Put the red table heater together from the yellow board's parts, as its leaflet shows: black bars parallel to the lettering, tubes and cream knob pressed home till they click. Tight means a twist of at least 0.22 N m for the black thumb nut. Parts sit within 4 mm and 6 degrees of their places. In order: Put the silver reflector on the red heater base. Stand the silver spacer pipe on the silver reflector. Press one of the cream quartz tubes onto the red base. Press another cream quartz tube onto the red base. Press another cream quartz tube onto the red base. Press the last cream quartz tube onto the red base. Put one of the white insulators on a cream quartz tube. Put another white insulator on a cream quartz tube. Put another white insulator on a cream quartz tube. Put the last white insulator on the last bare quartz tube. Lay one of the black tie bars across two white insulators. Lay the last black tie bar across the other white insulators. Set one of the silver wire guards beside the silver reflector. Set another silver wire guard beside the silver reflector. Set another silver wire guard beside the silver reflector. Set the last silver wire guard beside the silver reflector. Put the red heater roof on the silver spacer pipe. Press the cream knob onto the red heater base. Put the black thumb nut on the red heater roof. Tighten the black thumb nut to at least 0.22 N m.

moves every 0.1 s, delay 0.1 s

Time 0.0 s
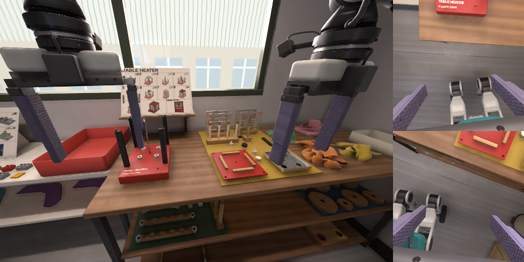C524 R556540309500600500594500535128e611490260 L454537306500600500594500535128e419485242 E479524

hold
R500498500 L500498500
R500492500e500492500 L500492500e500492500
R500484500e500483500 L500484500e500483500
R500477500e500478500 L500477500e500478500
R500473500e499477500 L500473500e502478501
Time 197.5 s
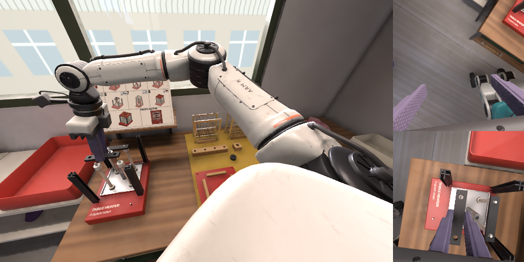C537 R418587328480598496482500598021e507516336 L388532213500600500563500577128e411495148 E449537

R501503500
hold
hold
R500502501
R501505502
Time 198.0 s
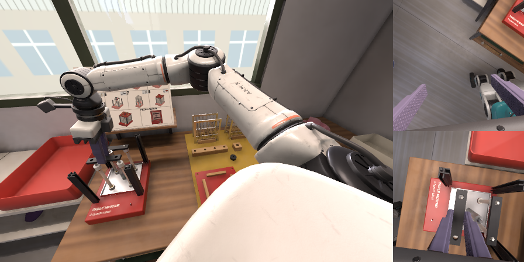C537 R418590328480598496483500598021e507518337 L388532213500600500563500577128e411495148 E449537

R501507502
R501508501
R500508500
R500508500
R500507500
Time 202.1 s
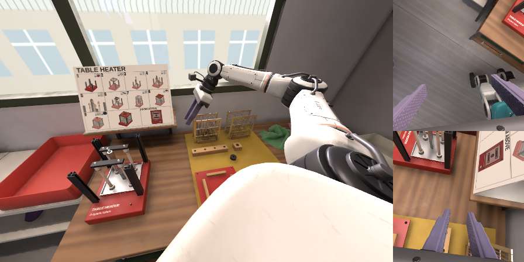C537 R491589390450586495481495598033e578536340 L388532213500600500563500577128e411495148 E449537

R540503535501500504500
R539505533501500504500
R535504530501500504500
R526503523500500503500
R516502515500500502500
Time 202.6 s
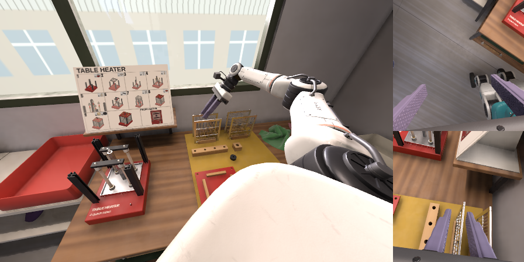C537 R512592408443582495481493598030e577536341 L388532213500600500563500577128e410495148 E449537

R507501507
R502500502
hold
hold
R500508500500500500495
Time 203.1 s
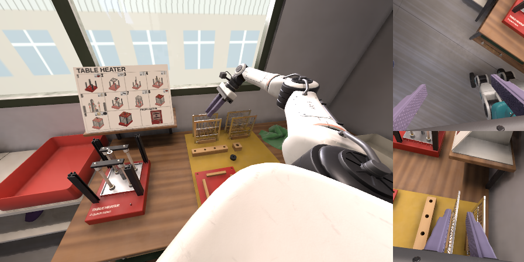C537 R517592412441581495481493598030e574537342 L388532213500600500563500577128e411495148 E449537

R500517500500500500492
R500523500
R500523500
R500520500
R500514500
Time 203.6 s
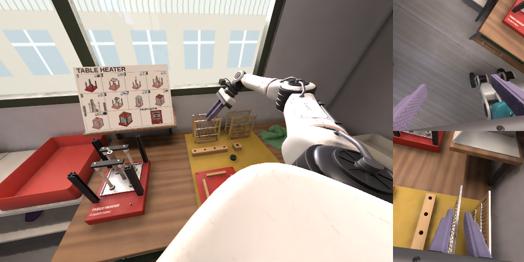C537 R517601411441581495481493598022e574539342 L388532213500600500563500577128e411495148 E449537

R500507500
hold
hold
R500500501500500500478
hold
R500500500
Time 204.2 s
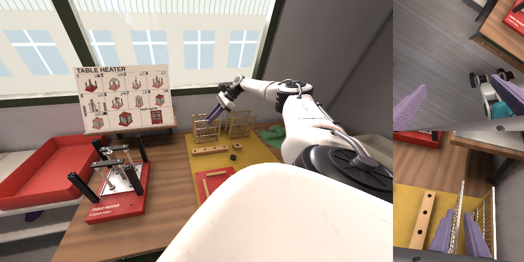C537 R517605412441581495481493598022e573540343 L388532213500600500563500577128e411495148 E449537

hold
hold
hold
hold
hold
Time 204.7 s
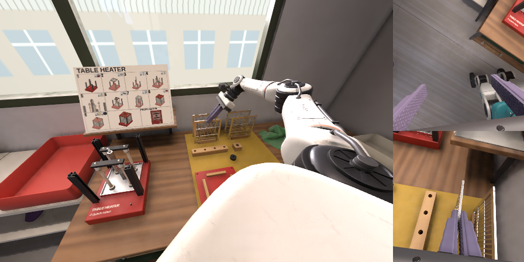C537 R517605411441581494482494598004e573540343 L388532213500600500563500577128e411495148 E449537

R500493500
R500486498
R501480494
R501476491
R496467489
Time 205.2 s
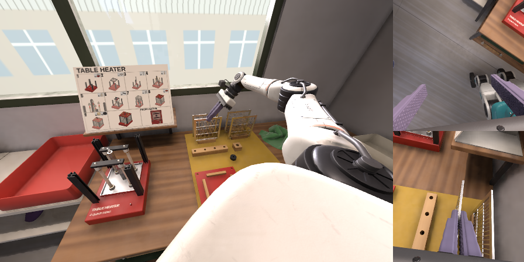C537 R517600410442581495482493598004e576539341 L388532213500600500563500577128e411495148 E449537

R490457488
R484454484
R480455481
R479457479499500500500
R479457479e499490500 Le500500501
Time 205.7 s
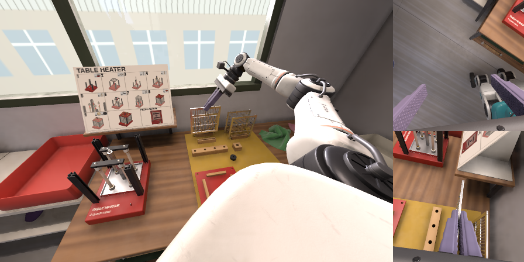C537 R511578403442581495482493598004e581536339 L388532213500600500563500577128e411495148 E449537

R478457479
R477458479499500501500
R473465477
R469472476
R463480473499499500500
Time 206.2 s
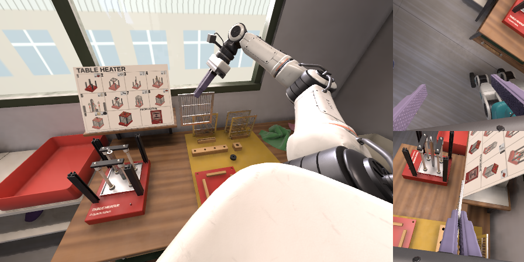C537 R498556391442581494482494598004e579531339 L388532213500600500563500578128e411495148 E449537

R459486472
R457490473499500500500e486488504
R456491475
R454490476499500501500
R453491478
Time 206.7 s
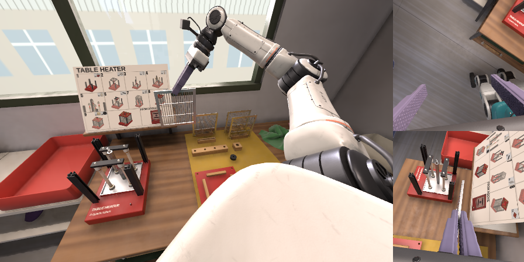C537 R476548377442581493482495598004e571525342 L388532213500600500563500578128e411495148 E449537

R453492480499500500500
R452493482499500500500e466483504
R451494484e464483502
R450494486499500501500e461486501
R449496488e457488499
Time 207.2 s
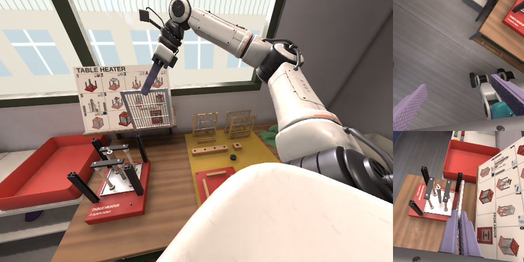C537 R449544366442581491482497598004e553517345 L388532213500600500563500577128e411495148 E449537

R449496490499501500500
R449497493
R450497494
R457502495500500501500
R466507497
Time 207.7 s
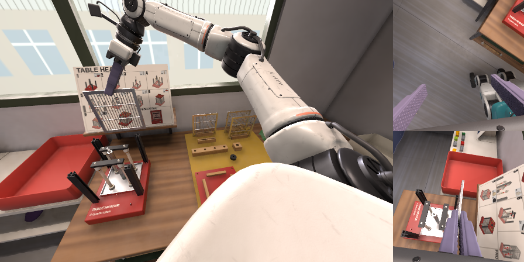C537 R422542361443582490482500598004e527511342 L388532213500600500563500578128e411494148 E449537

R481512500
R494514500
R501509500e505501502
R502503500
hold
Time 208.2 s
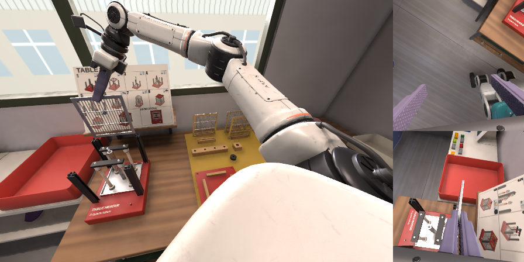C537 R412548360442581490482500598004e519513340 L388531213500600500563500577128e411494148 E449537

hold
R500503501
R499505502
R499507501
R499507500500501500500
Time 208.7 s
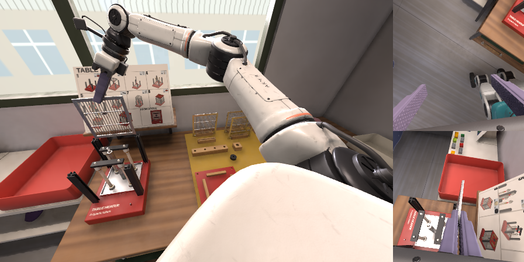C537 R412549360442581490482500598004e519514341 L388531213500600500563500578128e411494148 E449537

R500506500
R501505500
hold
hold
hold
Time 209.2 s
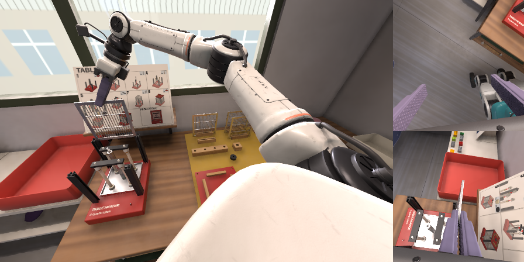C537 R412552360442581490483500599004e520515341 L388531213500600500563500577128e411494148 E449537

R500506500
R500514500
R500523500
R500529500
R500535500e505512505
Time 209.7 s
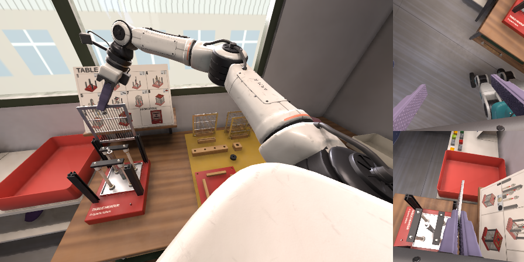C537 R412560360442581490483500599004e521519343 L388531213500600500563500577128e411494148 E449537

R501538500e505513505
R501538500e504516505
R500538500e503516504
R500538500e503515503
R501538501e501517503
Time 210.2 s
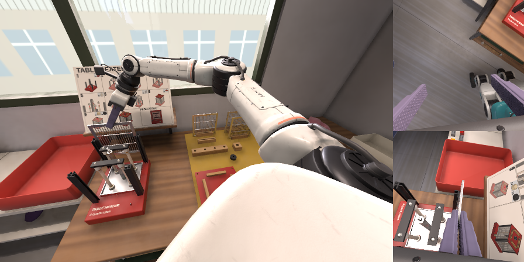C537 R412579360442581490483500599004e523526345 L388532213500600500563500577128e411495148 E449537

R501532500499500500500e500514502
R500523500
R500515500
R500510500
hold
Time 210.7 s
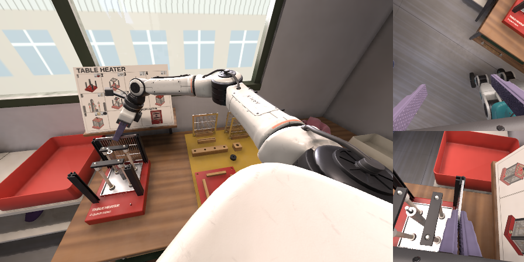C537 R412594361442581490483500599004e523533346 L388532213500600500563500577128e411495148 E449537

hold
R500501500500500500510
R500500500
hold
hold
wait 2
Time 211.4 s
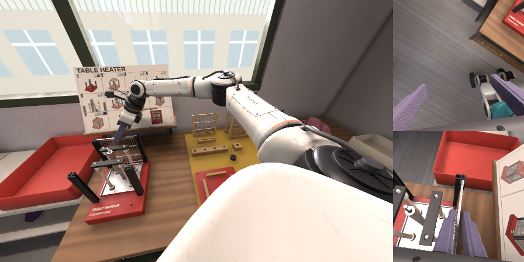C537 R412595361442581490483500599014e523534346 L388532213500600500563500577128e411495148 E449537

hold
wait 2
R500498500
R502494500
R507481500501500500500
R515470502501500499500
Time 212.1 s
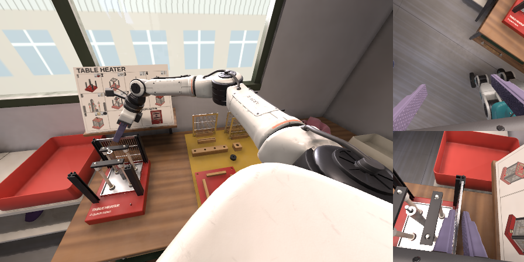C537 R413593360442581490483500599014e523533346 L388532213500600500563500577128e411495148 E449537

R532476504502500496500e525484503
R548490506503500494500e538485503
R556498508504500494500
R557499509503500494500
R556501511503501493500
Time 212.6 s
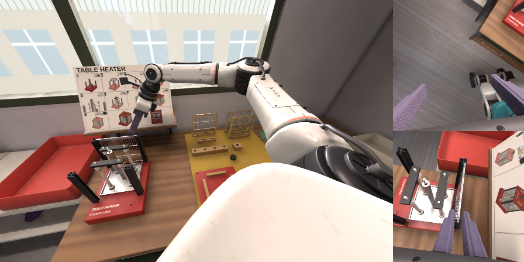C537 R435585363448585495483496599014e540526348 L388531213500600500563500578128e411495148 E449537

R555503514504501493500
R554505518504500493500
R554507522504500493500e533503494
R552506526504500493500
R550506529504500492500
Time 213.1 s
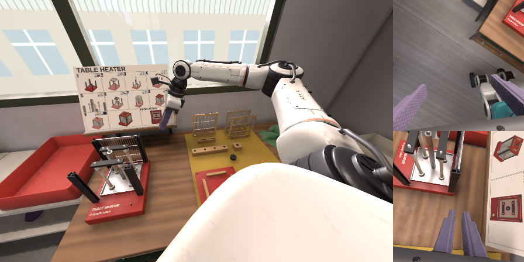C537 R464587373458591502484490598014e561528346 L388532213500600500563500577128e411495148 E449537

R547506533503501492500
R544506536504501493500
R542506538504501493500
R541506540504501493503
R538505542505501493500e501498499
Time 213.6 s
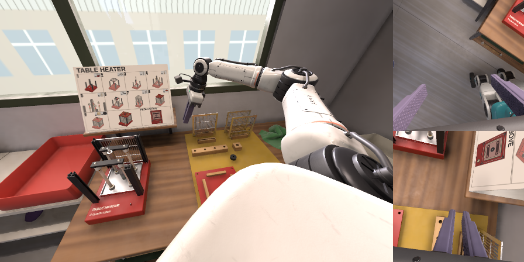C537 R489590392470595509484486598014e570531343 L388532213500600500563500577128e411495148 E449537

R536505544505501493508e496497501
R532504546504501494500e488497504
R530505548504501494510e481496506
R527504548505500494500e476496507
R525504545505500494500
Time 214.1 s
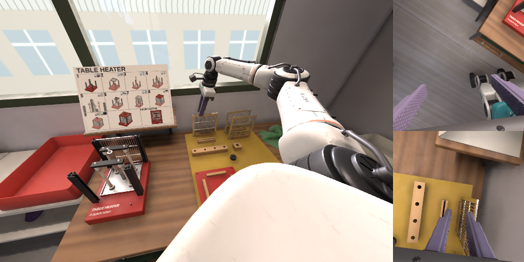C537 R508592417481597516483481597028e566530345 L388532213500600500563500578128e411495148 E449537

R519503534504501495500
R511502521
R504500511
R501500504501500499503
R499500501501500499500
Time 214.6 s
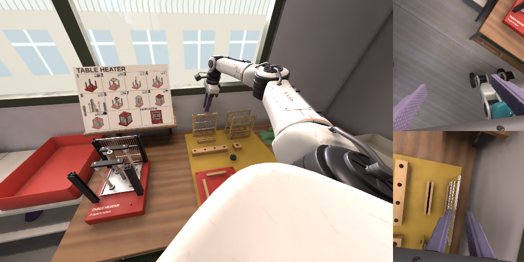C537 R515593429487597520482478596028e555530347 L388532213500600500563500577128e411495148 E449537

hold
hold
hold
hold
R500508500500500500494
R500517500500500500491
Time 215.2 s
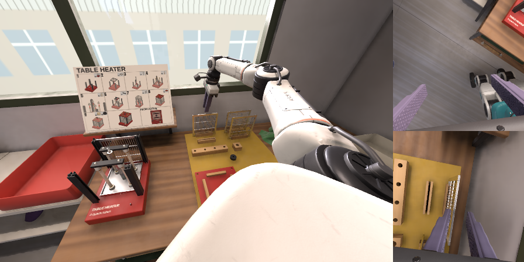C537 R515593430488597520482478596031e555530347 L388532213500600500563500577128e411495148 E449537

R499522499
R499523500
R500519500
R500514500
R500507500
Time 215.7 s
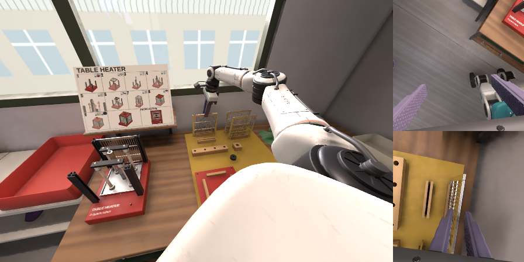C537 R515604429488597520482478596022e555534348 L388532213500600500563500577128e411495148 E449537

R500502500
hold
R500500500500500500478
hold
hold
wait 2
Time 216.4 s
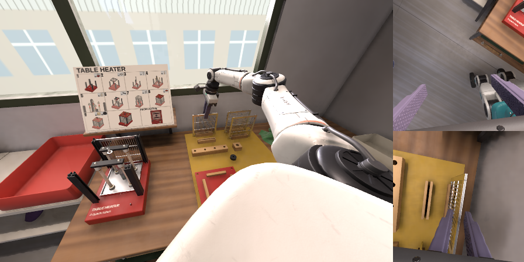C537 R515606429488597520482478596018e555535348 L388532213500600500563500577128e411495148 E449537

hold
hold
hold
R499494501
R500487498
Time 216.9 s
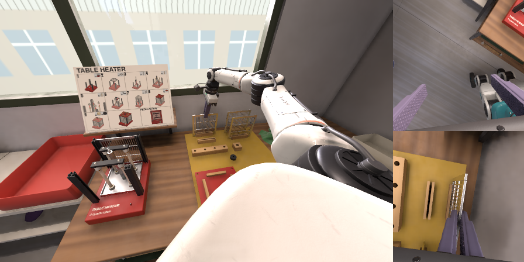C537 R515606429488597519482479596007e554535348 L388532213500600500563500577128e411495148 E449537

R501483491
R503483484e530491492
R503478483
R501471483
R495465477
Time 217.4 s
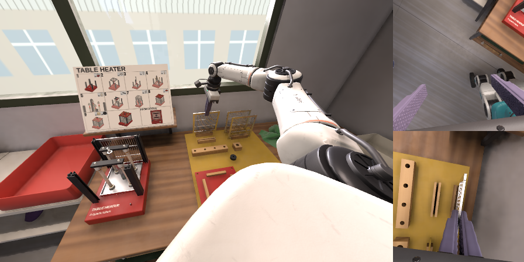C537 R516597423488597520482478596004e564531345 L388531213500600500563500578128e411495148 E449537

R488461471498500500500
R484460468
R483460467498500500500
R482460467498500500500
R482460467497500500500e495485499
